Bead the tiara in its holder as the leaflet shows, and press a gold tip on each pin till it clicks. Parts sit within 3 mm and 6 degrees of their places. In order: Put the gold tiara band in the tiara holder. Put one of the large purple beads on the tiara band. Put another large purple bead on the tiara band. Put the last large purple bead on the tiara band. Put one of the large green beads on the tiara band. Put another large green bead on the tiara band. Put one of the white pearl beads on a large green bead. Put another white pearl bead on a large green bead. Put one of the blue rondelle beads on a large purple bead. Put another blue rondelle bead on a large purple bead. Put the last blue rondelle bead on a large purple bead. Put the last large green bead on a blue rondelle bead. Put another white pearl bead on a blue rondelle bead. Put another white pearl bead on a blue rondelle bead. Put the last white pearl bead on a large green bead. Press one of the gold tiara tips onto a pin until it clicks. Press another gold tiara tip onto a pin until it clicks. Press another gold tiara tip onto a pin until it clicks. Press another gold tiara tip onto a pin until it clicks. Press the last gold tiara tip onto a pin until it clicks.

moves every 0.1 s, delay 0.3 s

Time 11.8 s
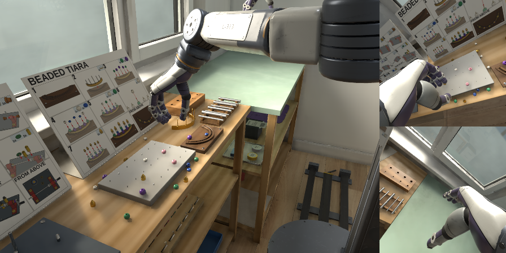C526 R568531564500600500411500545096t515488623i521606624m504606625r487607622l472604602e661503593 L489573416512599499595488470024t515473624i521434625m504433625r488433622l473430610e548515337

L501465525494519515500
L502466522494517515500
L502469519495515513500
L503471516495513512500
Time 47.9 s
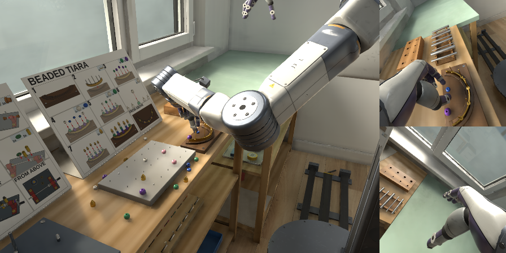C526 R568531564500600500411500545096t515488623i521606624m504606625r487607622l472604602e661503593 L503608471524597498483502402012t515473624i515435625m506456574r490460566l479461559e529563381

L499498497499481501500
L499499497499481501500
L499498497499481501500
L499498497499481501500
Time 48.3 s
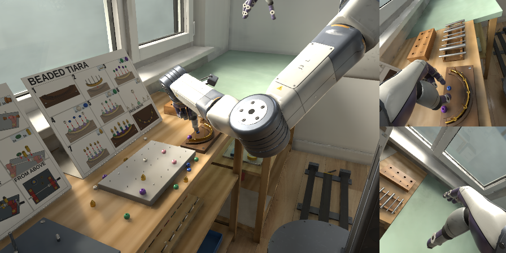C526 R568531564500600500411500545096t515488623i521606624m504606625r487607622l472604602e661503593 L502607470523597502504501400012t515473624i515435625m506456574r490460566l479461559e531563376

L498498496499480501500
L498498496499480501500
L498498496498481501500
L498498496498481501500
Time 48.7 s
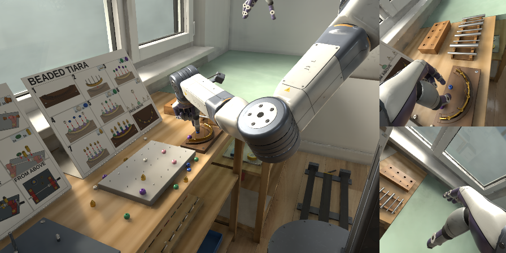C526 R568531564500600500411500545096t515488623i521606624m504606625r487607622l472604602e661503593 L502607469521598506529499404012t515473624i515435625m506456574r490460566l479461559e534562371

L498498496498481501500e505500493
L499498496499481501500
L498498496499481501500
L499499496499481501500
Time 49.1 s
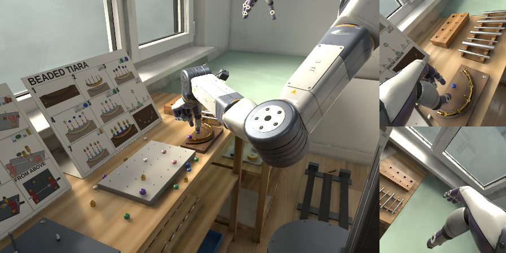C526 R568531564500600500411500545096t515488623i521606624m504606625r487607622l472604602e661503593 L501606468517598509556498417012t515473624i515435625m506456574r490460566l479461559e537563366

L498498496498480501500
L499498496498481501500
L498498496498481501500
L498498496498481501500
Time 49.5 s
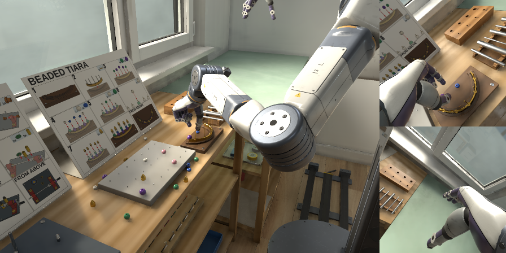C526 R568531564500600500411500545096t515488623i521606624m504606625r487607622l472604602e661503593 L500605466514598512573498432012t515473624i515435625m506456574r490460566l479461559e539564366

L499498497499481501500
L498498497499480501500
L499499497498480501500
L499499497498481501500
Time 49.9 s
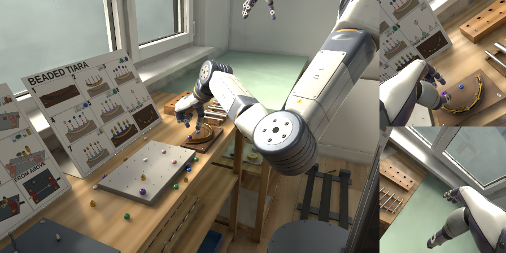C526 R568531564500600500411500545096t515488623i521606624m504606625r487607622l472604602e661503593 L499604465509599512588498453012t515473624i515435625m506456574r490460566l479461559e542568368

L499499497498481501500
L499499498498481501500
L499499498498481501500
L499500499498481501500
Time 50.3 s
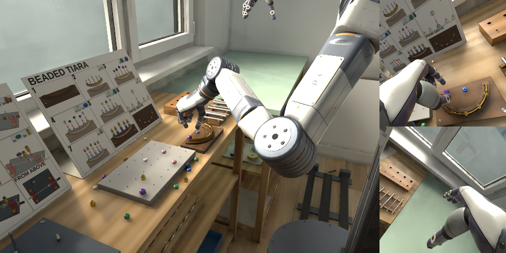C526 R568531564500600500411500545096t515488623i521606624m504606625r487607622l472604602e661503593 L499604463504599513598498480012t515473624i515435625m506456574r490460566l479461559e544574373

L500500499498482501500
L500501499499484501500e500507516
L499504497499490501500
L497507495
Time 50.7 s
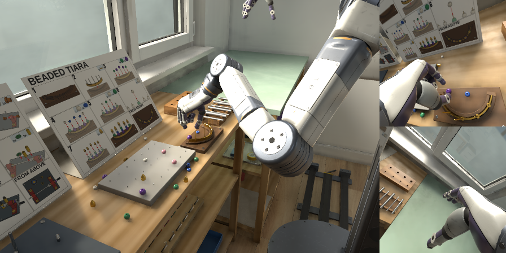C526 R568531564500600500411500545096t515488623i521606624m504606625r487607622l472604602e661503593 L498604463500599511600499506012t515473624i515435625m506456574r490460566l479461559e545578381

hold
L499502498
hold
hold
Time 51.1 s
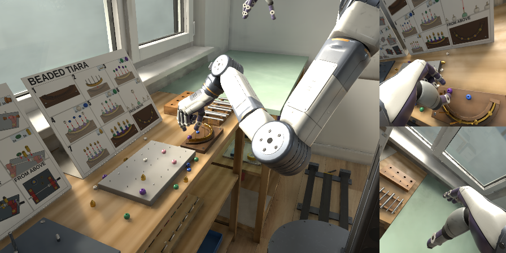C526 R568531564500600500411500545096t515488623i521606624m504606625r487607622l472604602e661503593 L497605461498599510599500515012t515473624i515435625m506456574r490460566l479461559e546579382

L500504500
L500508500
L500512499
L499513500
L500512500
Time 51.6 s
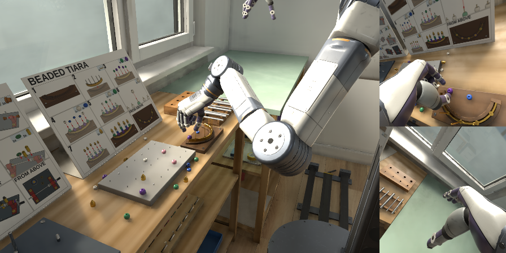C526 R568531564500600500411500545096t515488623i521606624m504606625r487607622l472604602e661503593 L497606461498599510599500514012t515473624i515435625m506456574r490460566l479461559e546579382

L500511500
hold
L500503500
hold
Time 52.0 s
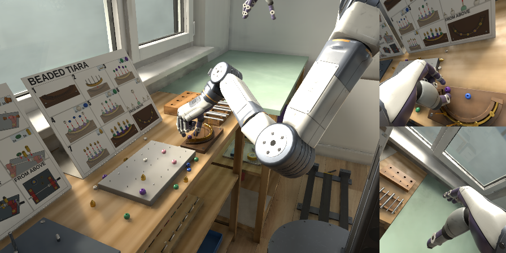C526 R568531564500600500411500545096t515488623i521606624m504606625r487607622l472604602e661503593 L497611461498599510599500514012t515473624i515435625m506456574r490460566l479461559e548580381

Lt500495500i500503500
hold
Lt500495500i500504500
Lt500496500i500504500
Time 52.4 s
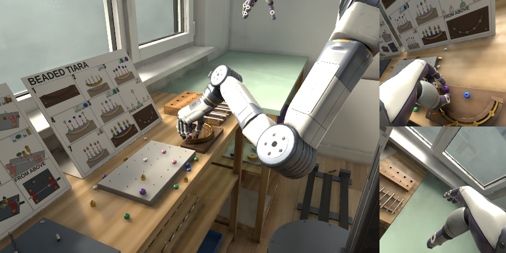C526 R568531564500600500411500545096t515488623i521606624m504606625r487607622l472604602e661503593 L497612461498599510599500514011t515472624i516435625m506456574r490460566l479461559e548580381

Lt500496500i500504500
Lt500499500i500501500
Lt500496499i500504499m500500498r500499498l500500499
Lm500500497r500500497l500500497
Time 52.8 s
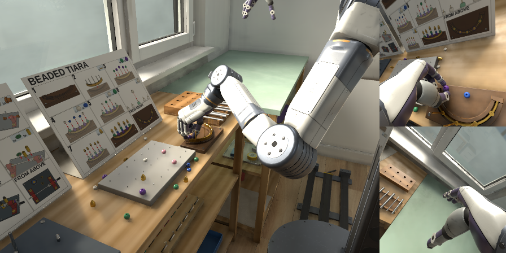C526 R568531564500600500411500545096t515488623i521606624m504606625r487607622l472604602e661503593 L497612461498599510599500514004t515467625i516439625m506456574r490460566l479461559e548580381

Lt500494499i501505499m500500497
Lm500500497r500500497
Lm500500497l500499498
Lm500500497r500499498
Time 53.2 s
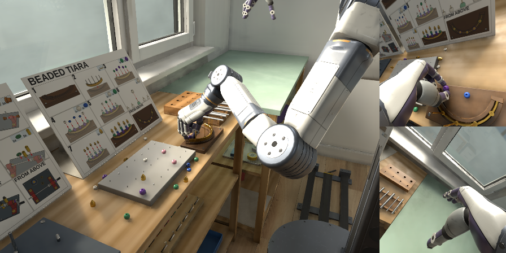C526 R568531564500600500411500545096t515488623i521606624m504606625r487607622l472604602e661503593 L497612461498599510599500514003t515466625i516440625m506456572r490460564l479461557e548580381

Lm500500497r500499498l500499498
L500499500
L500493500
L501486500
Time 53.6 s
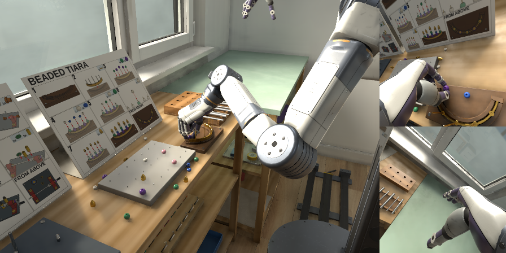C526 R568531564500600500411500545096t515488623i521606624m504606625r487607622l472604602e661503593 L497612461498599510599500514003t515465625i516440626m506456568r490459561l478460555e548580381

L503483501500502500500
L506484501500506500500
L506488501500511500500
L505491501500515500500
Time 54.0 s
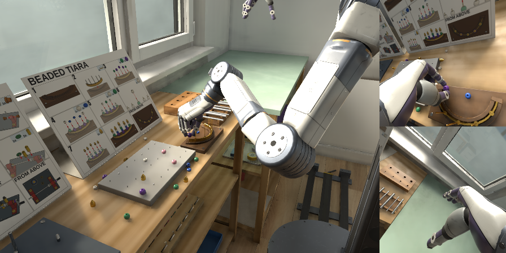C526 R568531564500600500411500545096t515488623i521606624m504606625r487607622l472604602e661503593 L498608461498599510599500514002t515465625i516440626m506456567r490459560l478460554e547580381

L506493501500518499500
L507492501500520499500e494485480
L509492501500520500500e494483480
L509491501500520500500
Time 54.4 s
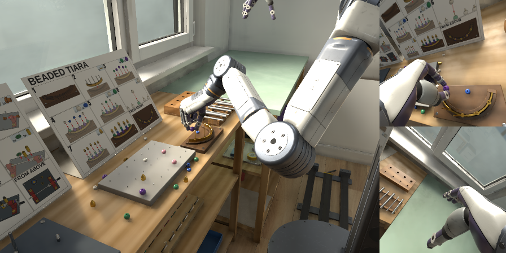C526 R568531564500600500411500545096t515488623i521606624m504606625r487607622l472604602e661503593 L500604462500599510600500499002t515465625i516440626m506456567r490459560l478460554e546578378

L509491502500520500500
L509490502501520500500
L509490502501520500500
L509490501501520499500
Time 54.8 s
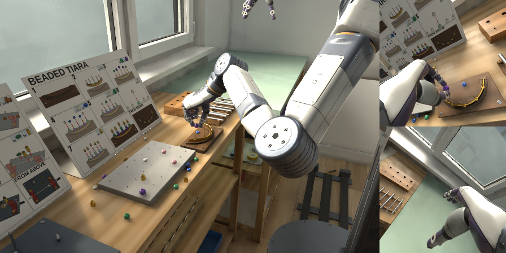C526 R568531564500600500411500545096t515488623i521606624m504606625r487607622l472604602e661503593 L504601462503600509595500469002t515465625i516440626m506456567r490459560l478460554e543571370

L509490501500520499500
L510491501500520500500
L510491502500520500500t501495498
L509491502500520500500
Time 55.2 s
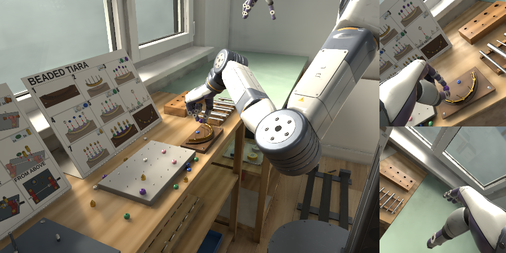C526 R568531564500600500411500545096t515488623i521606624m504606625r487607622l472604602e661503593 L507597463506599509584500445002t515465625i516440626m506456567r490459560l478460554e541565364

L508491502500520500500
L506493501500520500500
L505495501501518499500
L504498500501516499500
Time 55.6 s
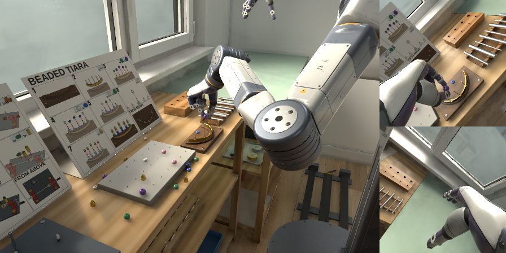C526 R568531564500600500411500545096t515488623i521606624m504606625r487607622l472604602e661503593 L511593463507600506566500425002t515465624i516440626m506456567r490459560l478460554e539559361

L505502501500510499500
L506505501500505500500
L505505501
hold
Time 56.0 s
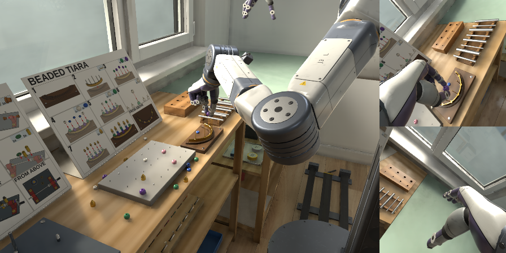C526 R568531564500600500411500545096t515488623i521606624m504606625r487607622l472604602e661503593 L513592464509599505549500413002t515465624i516440626m506456567r490459560l478460554e538556359

hold
hold
L500503500
L499506500
L500507500
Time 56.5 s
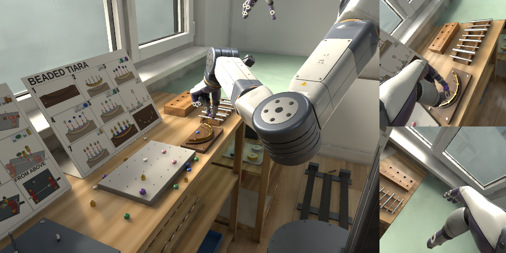C526 R568531564500600500411500545096t515488623i521606624m504606625r487607622l472604602e661503593 L514594464509599505548500412002t515465624i516440626m506456567r490459560l478460554e538556359

L499507500
L500511500
L500516500
L501521500
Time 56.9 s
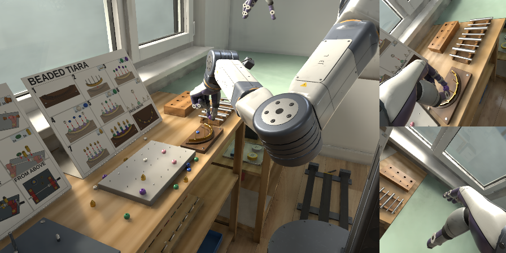C526 R568531564500600500411500545096t515488623i521606624m504606625r487607622l472604602e661503593 L514596464509599505548500412002t515465624i516440626m506456567r490459560l478460554e539557359

L500521500
L500521500
L500518500t500497500i500504499
L500512500t500499500i500501500
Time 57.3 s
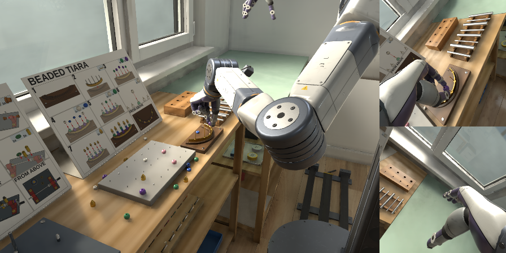C526 R568531564500600500411500545096t515488623i521606624m504606625r487607622l472604602e661503593 L514603464509599505548500412002t515465624i516440626m506456567r490459560l478460554e541559359

Lt500501500i500499500
Lt500503500i500497500
Lt500505500i500495500
Lt500506500i499495500m500500502r500500502l500500502
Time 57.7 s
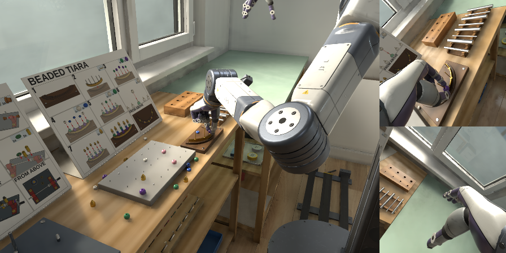C526 R568531564500600500411500545096t515488623i521606624m504606625r487607622l472604602e661503593 L514608464509599505548500412004t515466625i516439626m506456567r490459560l478460554e542561360

Lt500504500m500501504r500500503l501502503
hold
Lm500501504r500500502l501501503
Lm500500502r500500502
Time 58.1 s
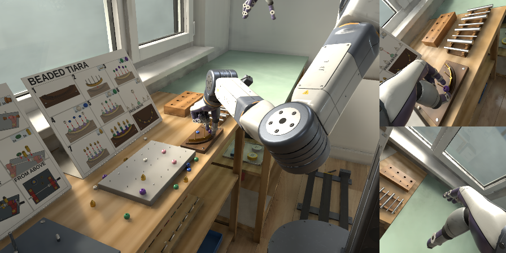C526 R568531564500600500411500545096t515488623i521606624m504606625r487607622l472604602e661503593 L514608464509599505548500412012t515472625i515434626m506456569r490459562l478460556e542561360

Lm500500502r500500502
Lm500499502l500500501
Lr500501501
Lr500501501
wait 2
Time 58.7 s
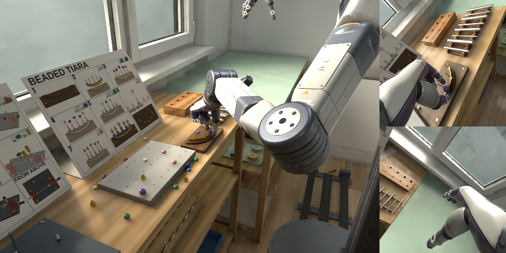C526 R568531564500600500411500545096t515488623i521606624m504606625r487607622l472604602e661503593 L514608464509599505548500412013t515472625i515433626m506456574r490460566l479461559e542561360

L500493500
L500484500
L499471500
L498465497
L489467483500498500500
L480478467500496500500
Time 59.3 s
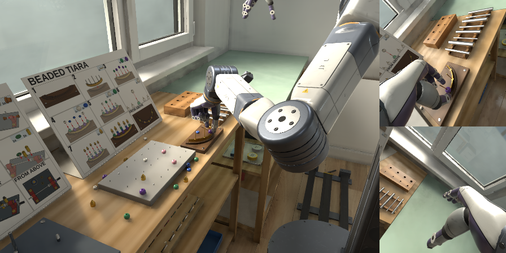C526 R568531564500600500411500545096t515488623i521606624m504606625r487607622l472604602e661503593 L514602464509599505548500412013t515472625i515433626m506456574r490460566l479461559e541559359

L473490454500494500500
L470499450500493500500
L469504449500493499500
L469505451500493499500
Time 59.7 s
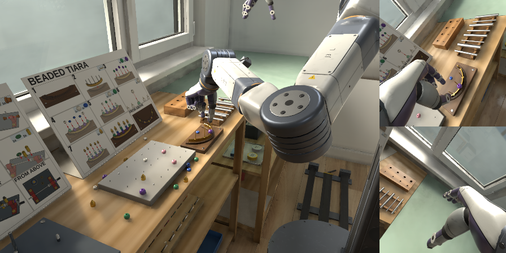C526 R568531564500600500411500545096t515488623i521606624m504606625r487607622l472604602e661503593 L508593453509599506551500414013t515472625i515433626m506456574r490460566l479461559e541548351

L469504451500493500500
L469504450499493500500
L470505450499493500500
L470505450500493500500
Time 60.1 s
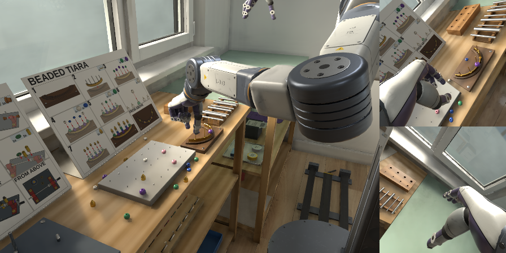C526 R568531564500600500411500545096t515488623i521606624m504606625r487607622l472604602e661503593 L496594434509599507559500420013t515472625i515433626m506456574r490460566l479461559e546532341

L469505450500493501500
L469504450500494501500
L469505450499493500500
L470505450500493500500
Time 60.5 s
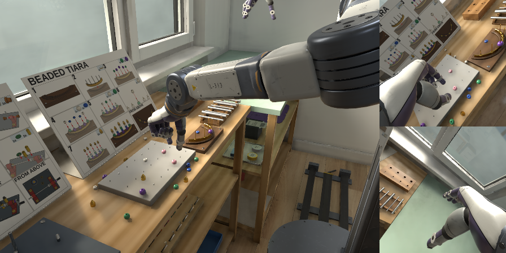C526 R568531564500600500411500545096t515488623i521606624m504606625r487607622l472604602e661503593 L484596415508599507567500425013t515472625i515433626m506456574r490460566l479461559e548520337

L474510457500494500500
L479515465500495500500
L487519479
L493518489
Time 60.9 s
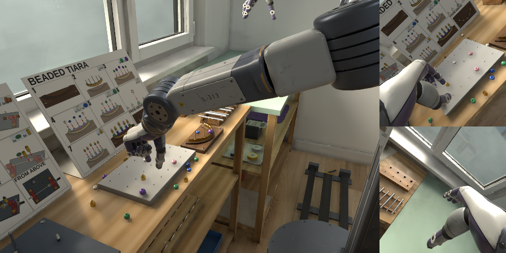C526 R568531564500600500411500545096t515488623i521606624m504606625r487607622l472604602e661503593 L472598396507599508573500432013t515472625i515433626m506456574r490460566l479461559e549516337

L498511497
hold
L500500500
hold
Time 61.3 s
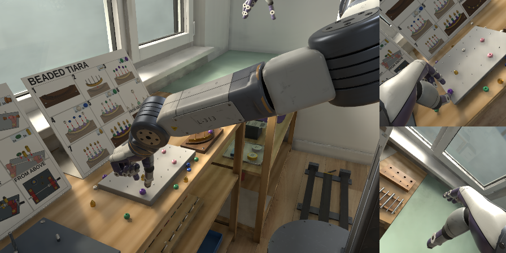C526 R568531564500600500411500545096t515488623i521606624m504606625r487607622l472604602e661503593 L469604390507599508575500433013t515472625i515433626m506456574r490460566l479461559e548521337

hold
L500504500
L500508500
L500512500
L499513500
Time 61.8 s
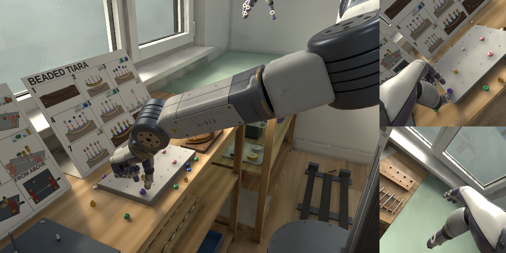C526 R568531564500600500411500545096t515488623i521606624m504606625r487607622l472604602e661503593 L469605390507599508575500433013t515472625i515433626m506456574r490460566l479461559e548522337

L499513500
L500511500
hold
hold
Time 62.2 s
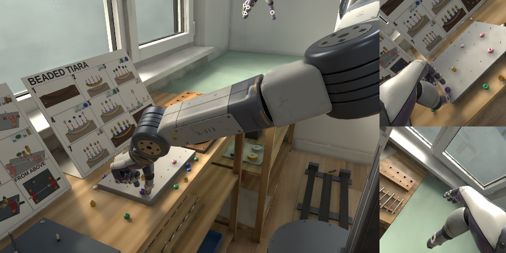C526 R568531564500600500411500545096t515488623i521606624m504606625r487607622l472604602e661503593 L468610390507599508574500433013t515472625i515433626m506456574r490460566l479461559e548527338

L500501500
Lt500494500i501507500
hold
Lt500494500i501507500
Lt500498499i500504499
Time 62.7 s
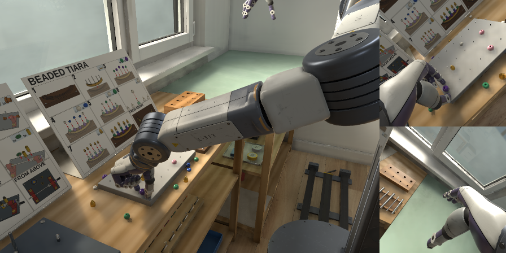C526 R568531564500600500411500545096t515488623i521606624m504606625r487607622l472604602e661503593 L468611390507599508575500433012t515472625i515433626m506456574r490460566l479461559e548528338

Lt500495498i500507498m500500498r500500498l500499499
Lm500500497r500500497l500500498
Lt500494499m500500497l501500497
L500500500t500495499m500500497r500500497l501500497
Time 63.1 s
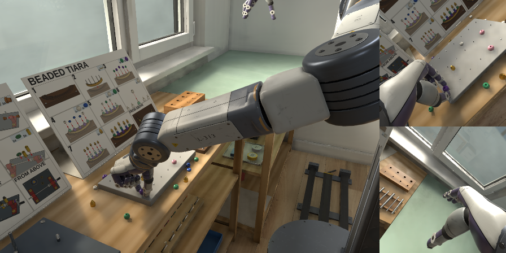C526 R568531564500600500411500545096t515488623i521606624m504606625r487607622l472604602e661503593 L468611390507599508575500433004t515467624i516440626m506456574r490460566l479461559e548528338

Lm500500497
Lm500500497r500499498
Ll500499499
L500499500
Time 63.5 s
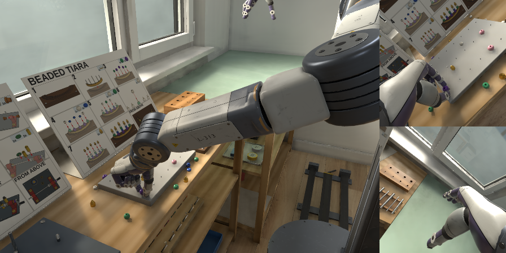C526 R568531564500600500411500545096t515488623i521606624m504606625r487607622l472604602e661503593 L468611390507599508575500433003t515466624i516441626m506456570r490460562l479461556e548528338

L500493500
L501487501
L503481506
L507480512
L512482520
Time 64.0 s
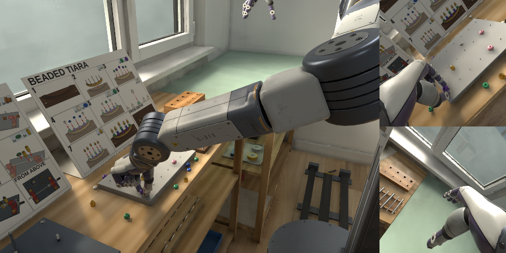C526 R568531564500600500411500545096t515488623i521606624m504606625r487607622l472604602e661503593 L468610390507599508574500433003t515466624i516441626m507456568r490459561l479460555e548526338

L516486526
L521489535
L525491542
L528491547
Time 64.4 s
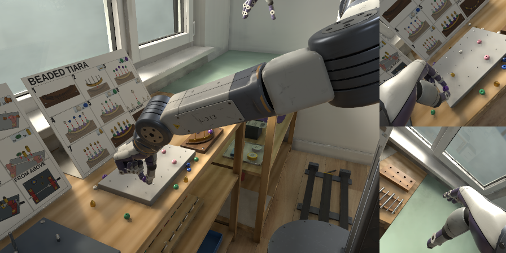C526 R568531564500600500411500545096t515488623i521606624m504606625r487607622l472604602e661503593 L471604394507599508575500433003t515466624i516441626m507456568r490459561l479460555e548521337

L529491549
L529490549
L528490548
L529490548
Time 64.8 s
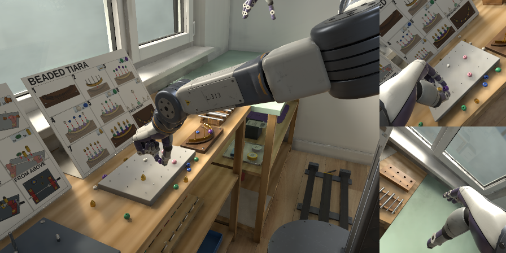C526 R568531564500600500411500545096t515488623i521606624m504606625r487607622l472604602e661503593 L480600409507599508574500433003t515466624i516441626m507456568r490459561l479460555e548519337

L529491548
L529491549
L528491548e488541522
L527492545
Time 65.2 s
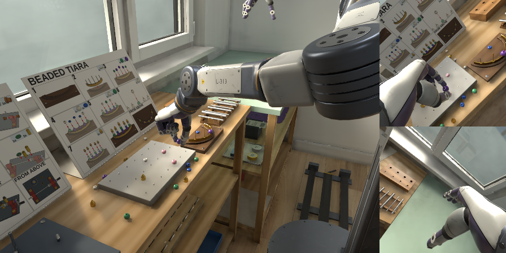C526 R568531564500600500411500545096t515488623i521606624m504606625r487607622l472604602e661503593 L493596430507599508575500433003t515466624i516441626m507456568r490459561l479460555e546531340

L525494541
L521500534
L516506527
L510513516
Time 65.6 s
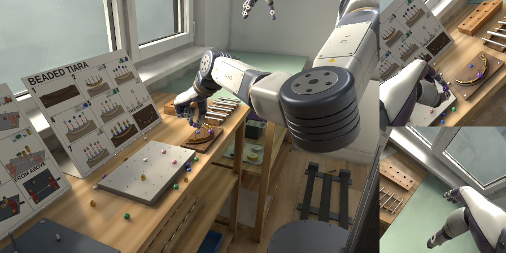C526 R568531564500600500411500545096t515488623i521606624m504606625r487607622l472604602e661503593 L503592448507599508575500433003t515466624i516441626m507456568r490459561l479460555e542547349

L505515508
L502511502
hold
hold
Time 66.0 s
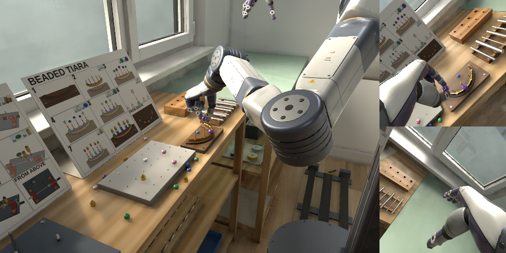C526 R568531564500600500411500545096t515488623i521606624m504606625r487607622l472604602e661503593 L509595457507599508575500433003t515466624i516441626m507456568r490459561l479460555e541555356

L499503500
L499506500
L499508500
L500507500
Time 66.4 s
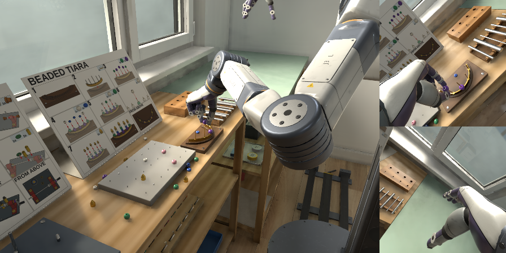C526 R568531564500600500411500545096t515488623i521606624m504606625r487607622l472604602e661503593 L509597458507599508575500433003t515466624i516441626m507456568r490459561l479460555e541556356

L500507500
L500509500
L500514500
L500518500
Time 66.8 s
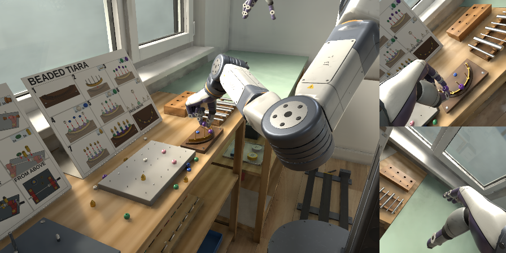C526 R568531564500600500411500545096t515488623i521606624m504606625r487607622l472604602e661503593 L509599458507599508574500433003t515466624i516441626m507456568r490459561l479460555e542557356

L500518500
L500516500t500496499i501504499m500500499r500499499
L500510500t500499500i500501500m500500499r500500499
Lt500501500i500499500m500500501r500501500
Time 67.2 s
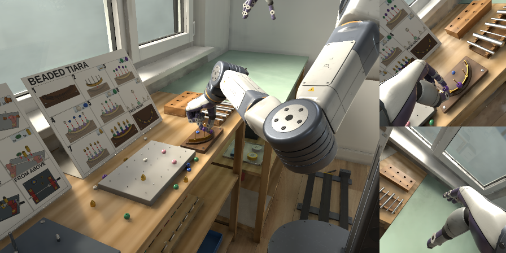C526 R568531564500600500411500545096t515488623i521606624m504606625r487607622l472604602e661503593 L509605458507599508574500433003t515466624i516441626m507456568r490459561l479460555e544559356

Lt500503500i499497500m500500501r500500501
Lt500505500i499495500
Lt500506500i499494500m500500502r500500502l500500502
Lt500503500m500501503
